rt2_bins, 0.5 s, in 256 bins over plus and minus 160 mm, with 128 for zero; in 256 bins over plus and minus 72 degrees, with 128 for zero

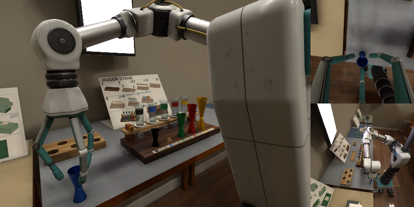R 373 206 72, 0 1 -100, -49 -87 0, 54, tips 0 -34 200, 29 16 199, -29 16 200. Base. Camera -12 303 308, 71 -67 -21, -69 -72 -3

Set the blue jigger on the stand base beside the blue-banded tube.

0 128 128 128 128 128 128 195 128 135 128 123 125 129 134 125 128 128 128 128
